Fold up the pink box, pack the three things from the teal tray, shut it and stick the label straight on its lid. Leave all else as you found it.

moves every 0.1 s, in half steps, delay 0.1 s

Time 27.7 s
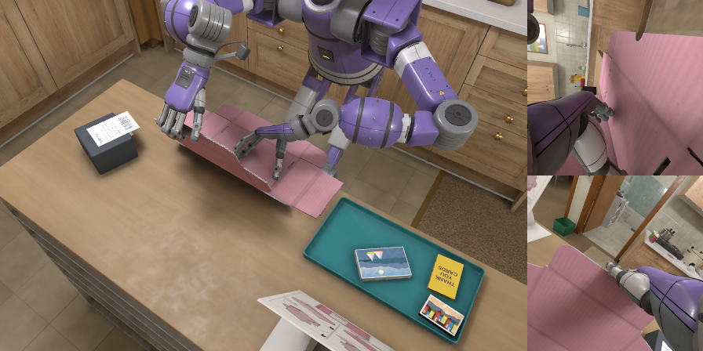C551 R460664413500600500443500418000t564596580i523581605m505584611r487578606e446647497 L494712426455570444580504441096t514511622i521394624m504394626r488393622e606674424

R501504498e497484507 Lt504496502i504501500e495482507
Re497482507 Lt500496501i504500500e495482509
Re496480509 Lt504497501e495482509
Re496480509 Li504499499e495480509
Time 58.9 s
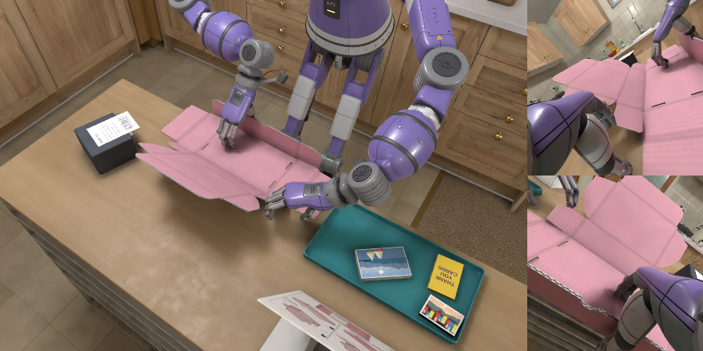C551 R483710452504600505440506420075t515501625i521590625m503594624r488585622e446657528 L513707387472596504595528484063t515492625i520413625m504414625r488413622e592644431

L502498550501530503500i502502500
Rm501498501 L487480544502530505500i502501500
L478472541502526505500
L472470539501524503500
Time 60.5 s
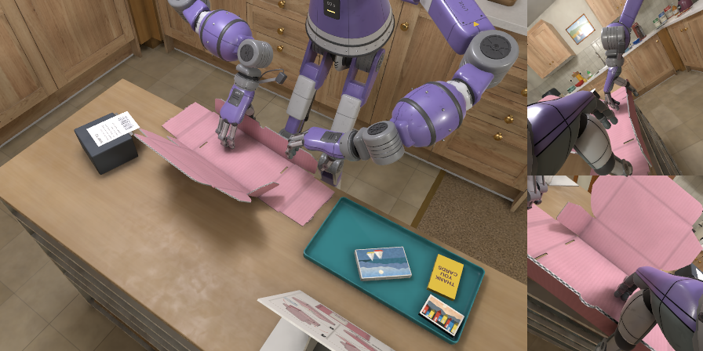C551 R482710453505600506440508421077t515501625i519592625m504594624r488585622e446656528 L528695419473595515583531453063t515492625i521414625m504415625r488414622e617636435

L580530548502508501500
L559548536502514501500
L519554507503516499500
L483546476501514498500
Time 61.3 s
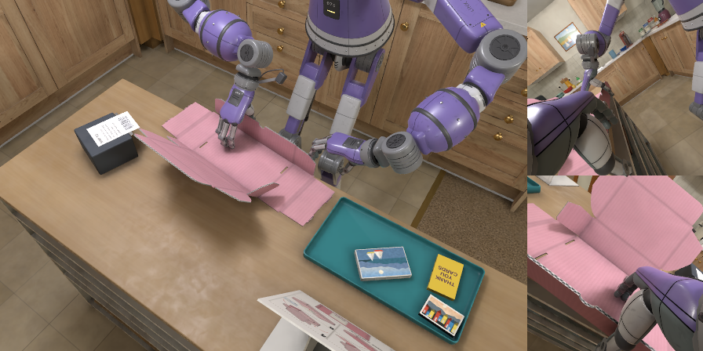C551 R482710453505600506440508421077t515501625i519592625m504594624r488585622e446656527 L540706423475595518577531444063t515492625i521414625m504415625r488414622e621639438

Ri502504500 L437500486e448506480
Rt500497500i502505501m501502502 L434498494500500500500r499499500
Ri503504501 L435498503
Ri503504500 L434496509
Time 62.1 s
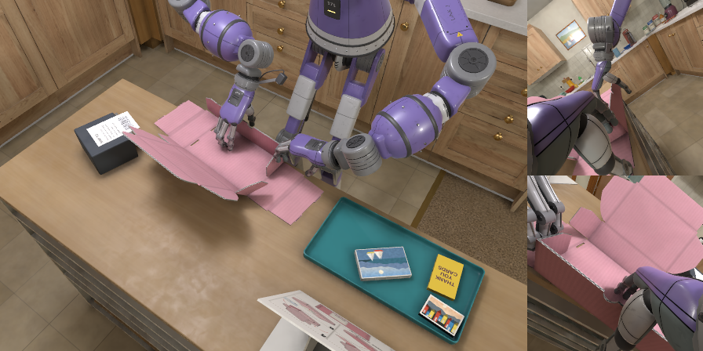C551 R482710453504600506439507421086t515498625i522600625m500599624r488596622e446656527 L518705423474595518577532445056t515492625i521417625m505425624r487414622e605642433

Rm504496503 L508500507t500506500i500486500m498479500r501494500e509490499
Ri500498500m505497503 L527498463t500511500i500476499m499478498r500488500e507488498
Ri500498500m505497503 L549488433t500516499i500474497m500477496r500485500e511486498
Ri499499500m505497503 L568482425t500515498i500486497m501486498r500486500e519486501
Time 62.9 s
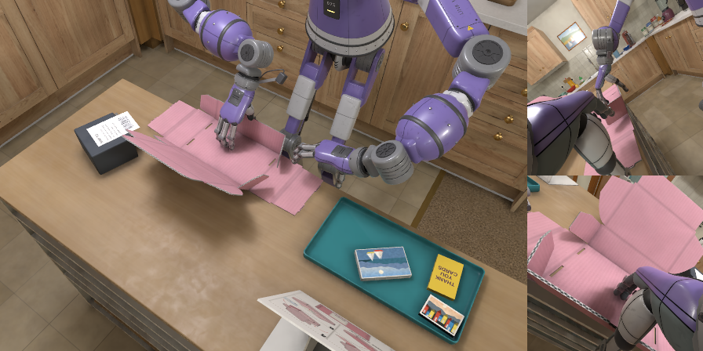C551 R482710453504600506439508421083t515498625i522596625m505595625r488596622e446656527 L535701413475595518577531444096t515512623i521395624m503390624r487393622e613638434

Rm502499503 L602522475505500504500
L593528482506500507500
Rm501499503 L576526487504500506500
Rm501500503 L552520492502500505500
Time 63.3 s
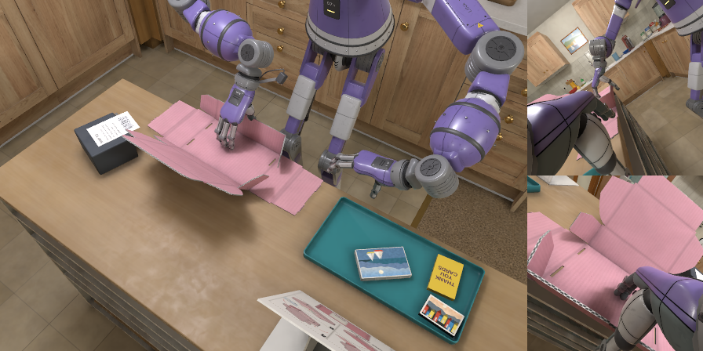C551 R482710453504600506440507421082t515498625i521596625m505595625r488596622e446656527 L556704408472594520576535445096t515513623i521398625m504393625r487393622e620639437

L524512494
Rm501500503 L508506497
hold
Rm500501502 L498502499503500499500
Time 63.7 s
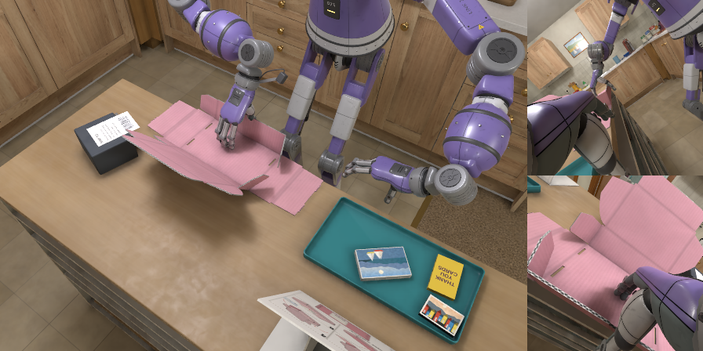C551 R482710453504600506440507421082t515498625i521596625m505595626r488596622e446656527 L563707407469593521575537446096t515513623i521398625m504393625r487393622e621640439

hold
hold
Rm500502502
hold
hold
hold
hold
hold
Rm501502502
hold
hold
hold
hold
Rm501503502
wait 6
Rm500503503
hold
hold
hold
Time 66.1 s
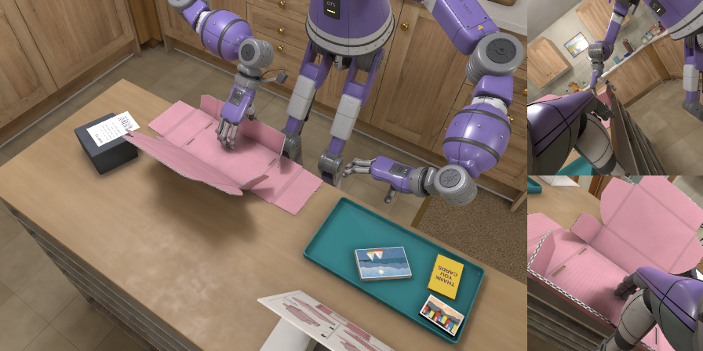C551 R483710453504600506440508420083t515498625i521596625m504596625r488596622e446656527 L563707407470593522575538446096t515513623i521398625m504393625r487393622e621640438

hold
hold
hold
hold
Rm501504502
hold
hold
hold
hold
hold
hold
hold
hold
hold
Rm501504501
hold
hold
Rm501504502
hold
hold
Rm501504503
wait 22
Rm500504503
hold
hold
hold
hold
Rm501505502
hold
hold
hold
Rm501505501
hold
hold
hold
hold
Rm501504502
hold
hold
hold
Rt500499500i500501500m501505502r500501500 L493500497t500497501i500498499m500501500
R502518507t500497500i500503500m501508502r500503500 L467490498497498497500t500488502i500504500m500506500r500506500
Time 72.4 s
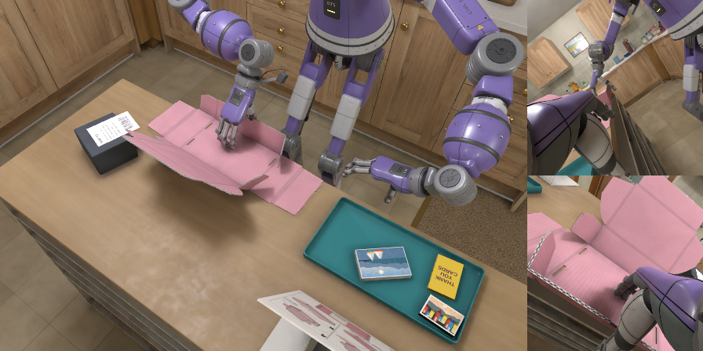C551 R483710453504600506440508420083t515498625i521596625m504596625r488596622e446656527 L563707407470593522575538446096t515513623i521398625m504393625r487393622e621640438

R502510507 L434480498495496492500t500483502i500509500m500512500r500512500
R500502504m501508502 L409472497494494489500m500512500e479482483
R498496506 L396470496494494489500t500490499i501504498m500512500r500511500e465482480
R494496515 L390470490491490486500t500498499i500506499m500506500r500510500e456484476
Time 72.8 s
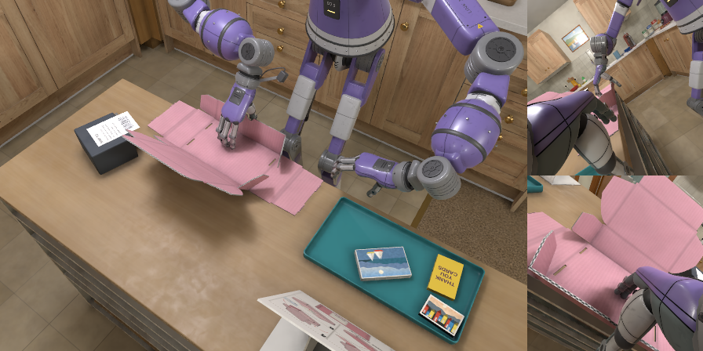C551 R483709454505600508440510421089t515495625i521599625m505599626r488599622e446655527 L552703407474595519578532447076t515497625i521408627m504404625r487404622e619638437

R490498526501500498500 L395476483489486483500t500497500i500503500m500505500r500504500e447486477
R489500539498500499500m499496499 L402484475488480480500t500499500i500505500m500504500r500504500e435484473
R487500544497500501500m499494498 L415492465487476478500t500493500i500501500m500501500
R486504546497500503500 L425504456489474474500t500499500m500502500r500501500
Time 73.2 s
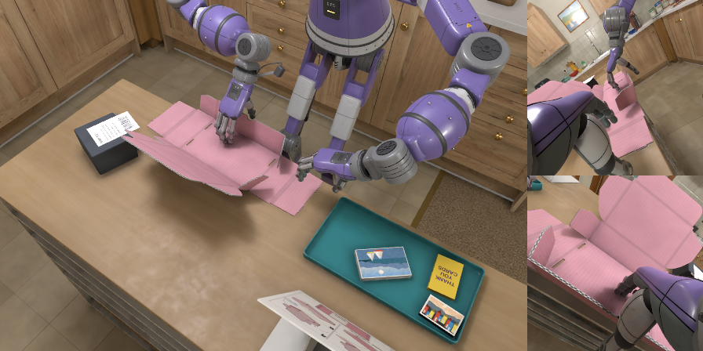C551 R481708458506599508440511420091t515495625i521599625m505604627r488599622e443655532 L530698403484598510586519453065t515493624i521413626m504412625r487412622e608635431

R487504544497500503500 L432510454489474474500t500501500i500501500r500501500
R492504538 L438522456490476477500
R498502533499500502500 L442536461491478479500
R505504526 L462552477494486487500
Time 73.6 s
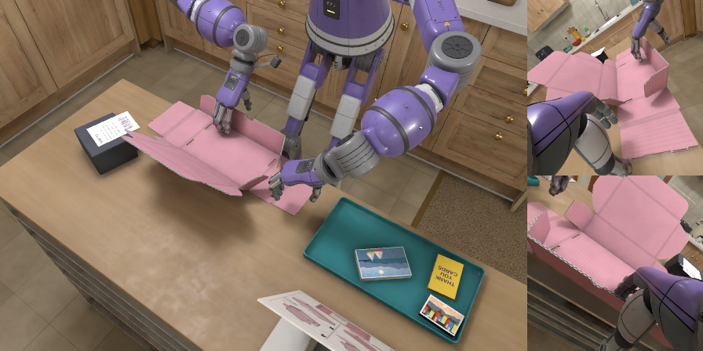C551 R479709467505600506440507420089t515495625i521599625m504599625r488599622e440654540 L516700393501600501595499469062t515491624i521414626m504414625r487414622e590633428

R507504520500500500500 L481560493
R510504513 L502550507
R511502511 L509530516e513506501
R508502512500498500500 L512512520
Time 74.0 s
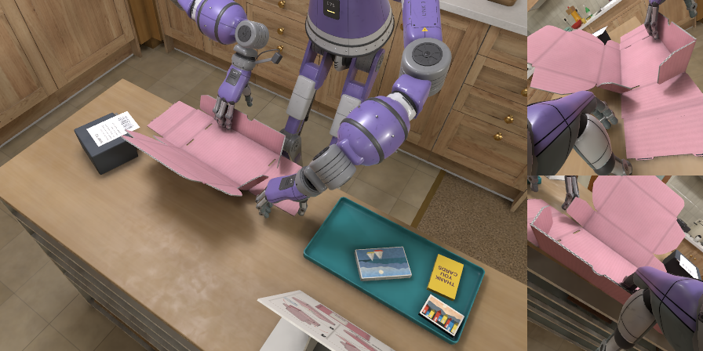C551 R480709472504600506440507420089t515495625i521599625m504599625r488599622e440655543 L511710391507600499596493475062t515492624i521414626m504414625r487414622e581638429

R505502515500496500500 L514504518500498500500
R504502517500496500500 L516502519500496500500
R505500515500496500500e495494509 L518502520500494500500
R505500515500496500500e495492507 L520502521
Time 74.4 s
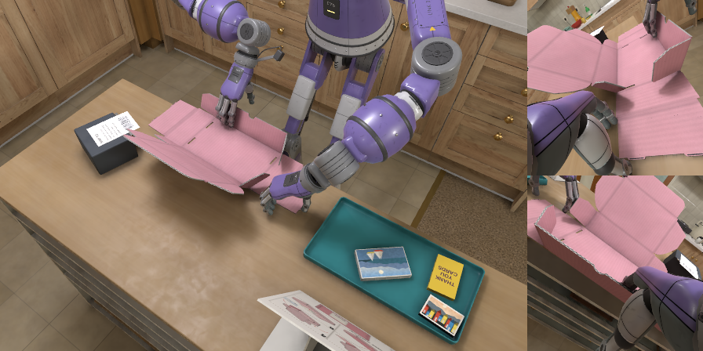C551 R481709474504600505442507419089t515495625i521599625m504599625r488599622e439655545 L513711394507600498597493476062t515492624i521414625m504414625r487414622e587636429

R506500513500496500500 L516502519500496500500
R503502510 L510502513
L505502508
hold
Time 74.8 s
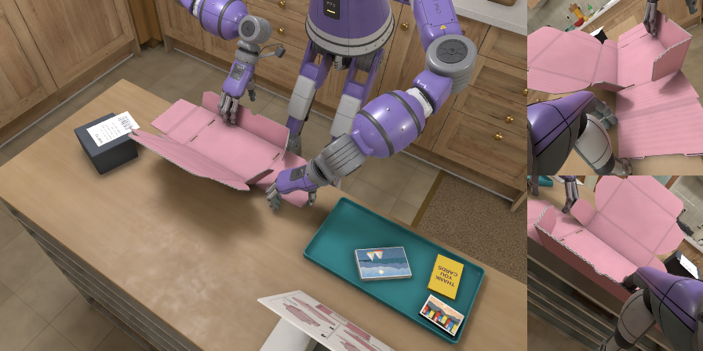C551 R482709477504600505444506418089t515495625i521599625m504599625r488599622e438654547 L516711398506600498598493479062t515492624i521414625m504414625r487414622e593635429

Li501500500
hold
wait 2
R496502483489500506500t500502500i500497500m500497500r500498500
R488506465477500515500t500503501i500497501m500498501r500497500
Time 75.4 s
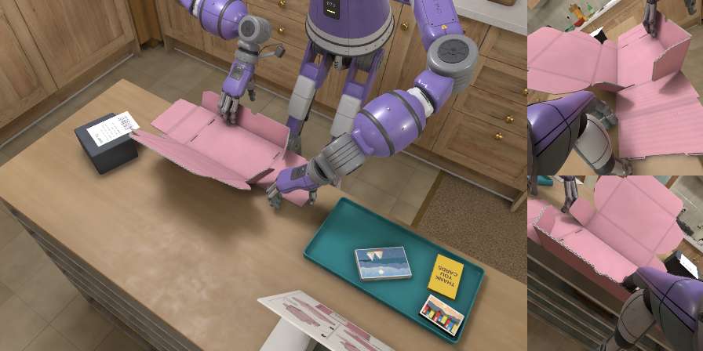C551 R482709477504600505444507418089t515495625i521599625m504599625r488599622e438654547 L516711398506600498598493479062t515492624i521415625m504414625r487414622e593635429

R481510454471500521500t500513501i500492501m500496500
R475512449471500521500t500501500i500499500m500499500
R470520450474500518500t500507501i500495501m500497500e509516493
R471528454479500515500t500495499i500503499m500501500e509512493
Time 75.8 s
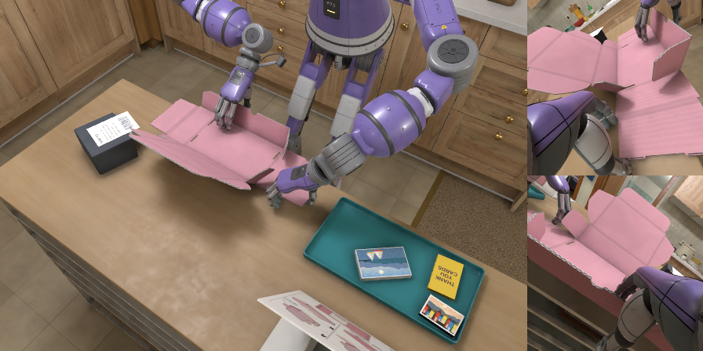C551 R478711468491599487444484419076t515503626i521593626m504596625r488596622e441658546 L516711398506600498598493479062t515492624i521415625m504414625r487414622e593635429

R481530471488500508500t500496499e510512495
R492530488m500501500e507510498 L501498498i499500500
R498522499512500492500t500497499i500502500 L503480499501502503500
R497512501526500482500t500498499 L505462498503504508500
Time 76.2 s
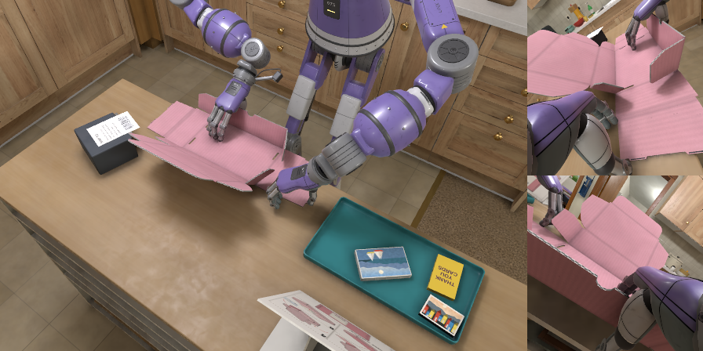C551 R474715461484596476446471421083t515498625i521595625m504597624r488596622e442660545 L517711398507600498598493479062t515492624i521415625m504414625r487414622e593635429

R494506498535500477500t500500499m500497502 L512466507508510518500i501500500
R494506498537500476500i501500500m500497503 L519486522509514527500
R494508498538500474500t500501500m500497503 L524498531510514530500
R496508499538500474500t500500501 L527496534511516532500
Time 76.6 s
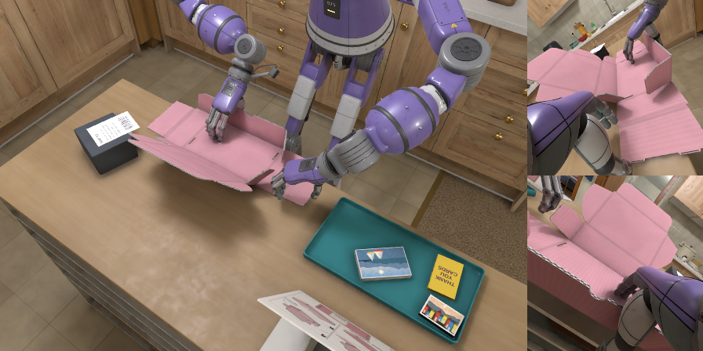C551 R474713460494599491444489418084t515497624i521595625m504597624r488596622e440656541 L519705401495600502596506473062t515492624i521414625m504414625r487414622e600635430

R497514501527500480500 L525496540510518530500e547520518
Ri501502500 L526500549510522525500e540514518
Rt500501500m501499503 L526504566507526516500e533510515
R503524508511500494500i501503500 L526510577503530508500e529506513
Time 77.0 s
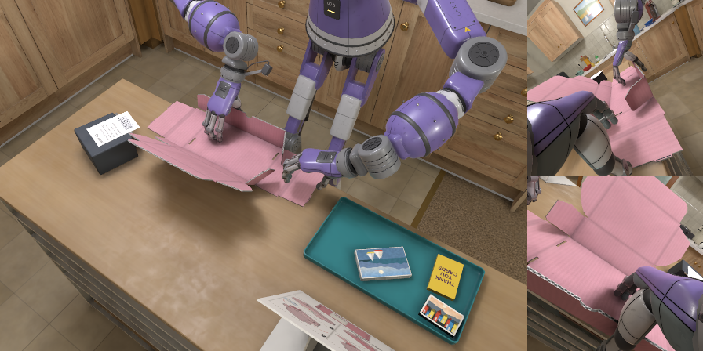C551 R473710460503600504444505418083t515497624i521595625m504595624r488596622e439653539 L524704410475596511588527462062t515492624i521414625m504414625r487414622e611640434

R503524510t500501500m501500503 L520510566501526503500e519502507
Ri500499500 L512508546503518499500
L507502522503510499500
Ri499499500m500501503 L500500506
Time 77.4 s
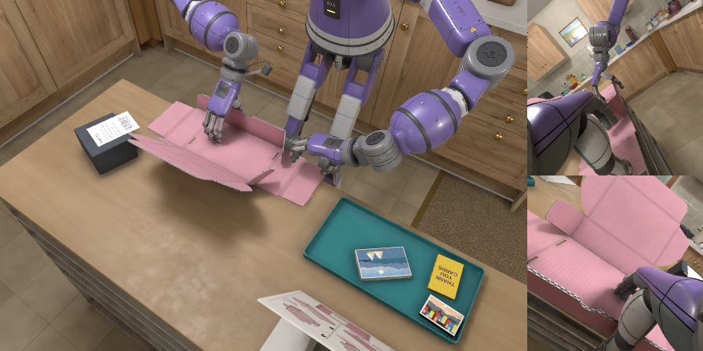C551 R473710460503600504443505418083t515498624i522597625m504595625r488596622e439653538 L529706424474595517579531447062t515492624i521414625m504414625r487414622e616640436

hold
hold
Rm500501503
hold
Rm500502503
L497500497
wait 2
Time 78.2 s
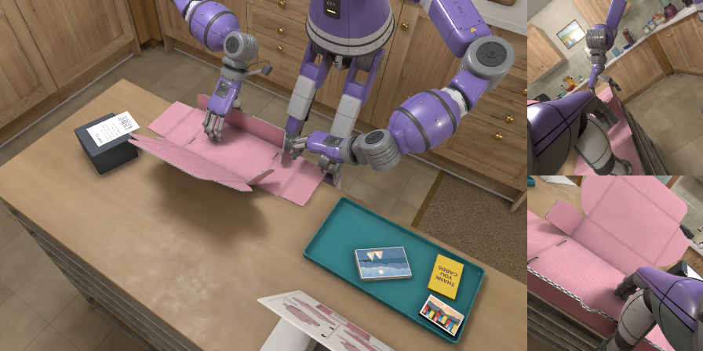C551 R473710460503600504443505418083t515498624i521596625m504595625r488596622e439653538 L529706425474595518578531446062t515492624i521414625m504414625r487414622e615641436

hold
R500522506520500486500m500503503e499490487 L484502509500498500500
R499518504529500481500 L469502518500494500500
R500520504525500484500 L457500518
L451498509500496500500
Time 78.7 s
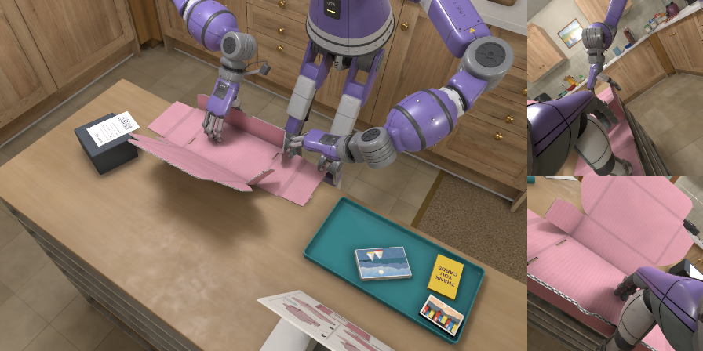C551 R473709459506599510444512418083t515498624i521596625m504595626r488596622e439650536 L526706427474595517579531448062t515492624i521414625m504414625r487414622e615641436

Rm500505502 L447498503
L446498501
L447498505
Rm500506502 L450498513e463500490
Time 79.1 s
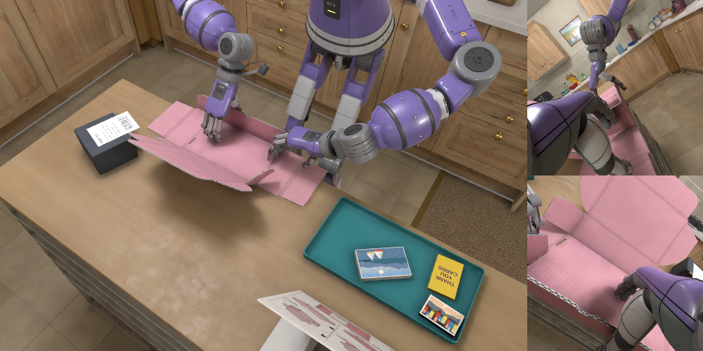C551 R473709459508599513444515419083t515498624i521596625m504594626r488596622e439650535 L516706429474595517580531449062t515492624i521414625m504415625r487414622e608643434

L459500527
L472500539
Rm500507501 L485502544
L495502535t500503500i500496500m500497500r500497500
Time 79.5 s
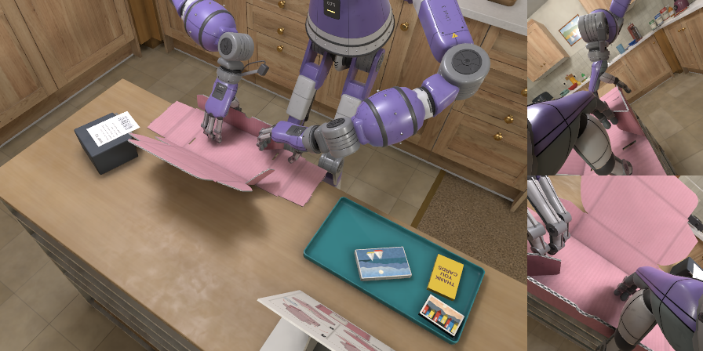C551 R473709459508599513444515419083t515498624i521596625m504594626r488596622e439650535 L507705434474595517580531449062t515492624i521415625m504415625r487414622e603643433

R503526510 L517500496t500508500i500489500m500492500r500491500
L536496456t500513500i500483499m500487500r500486500
Ri500499500m500507502 L555488431t500516499i500482498m500484500r500485499e529486503
L566482429t500513498i500485496m500487500e535478503
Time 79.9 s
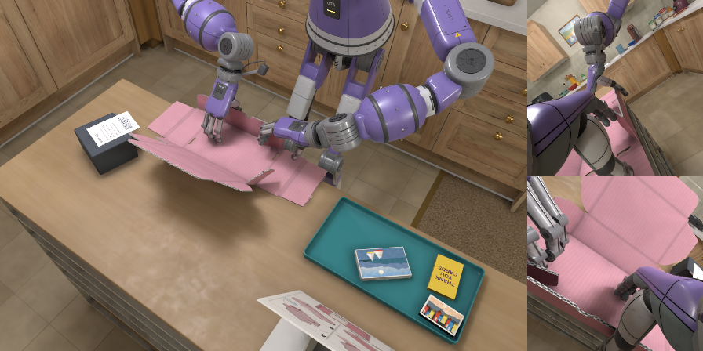C551 R473709459508599513444515419083t515498624i521596625m504595625r488596622e439650535 L510705434474595516580531449079t515500625i521404625m504407625r487405622e606643433

L581482439i500494499r500493500
L591488454i500502501
Rm501508502 L597500465r500498500
L600508468502500501500
